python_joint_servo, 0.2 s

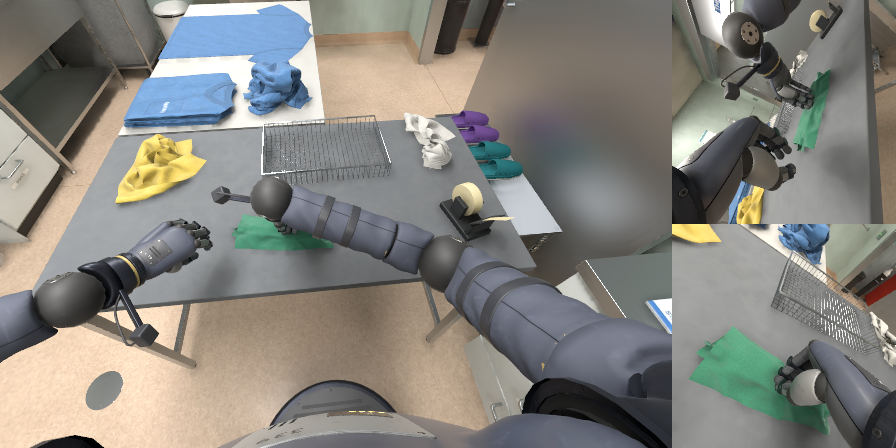R joints 48 1 -66 84 16 -93 78, 526 80 869, -12 10 -99, 97 -20 -14, 0, tips 15 43 124, 21 52 125, 4 47 125, -12 47 122, -27 49 109. L joints 14 81 -48 130 5 -19 36, 448 246 927, 52 -1 -86, -55 76 -34, 14, tips 15 -32 124, 21 -62 126, 4 -61 125, -12 -62 122, -27 -64 109. Torso joints 736. Base. Head -6 54. Camera 123 -7 1437, 58 -6 -81, -10 -99 0
right.servo_j([0.838, 0.018, -1.158, 1.469, 0.288, -1.627, 1.360])
right.gripper.move(0.000)
right.move_thumb(0.015, 0.043, 0.124)
right.move_index(0.021, 0.052, 0.125)
right.move_middle(0.004, 0.047, 0.125)
right.move_ring(-0.012, 0.047, 0.122)
right.move_little(-0.027, 0.049, 0.109)
left.servo_j([0.243, 1.407, -0.836, 2.265, 0.084, -0.331, 0.630])
left.gripper.move(0.014)
left.move_thumb(0.015, -0.032, 0.124)
left.move_index(0.021, -0.062, 0.126)
left.move_middle(0.004, -0.061, 0.125)
left.move_ring(-0.012, -0.062, 0.122)
left.move_little(-0.027, -0.064, 0.109)
torso.move(0.736)
base.move(0.000, 0.000, 0.000)
head.move(-0.102, 0.948)

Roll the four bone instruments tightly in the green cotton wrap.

right.servo_j([0.837, 0.017, -1.159, 1.462, 0.287, -1.620, 1.359])
right.move_thumb(0.016, 0.054, 0.120)
right.move_index(0.020, 0.045, 0.123)
right.move_middle(0.004, 0.044, 0.124)
left.servo_j([0.245, 1.407, -0.836, 2.264, 0.085, -0.331, 0.629])
left.gripper.move(0.015)
head.move(-0.105, 0.947)
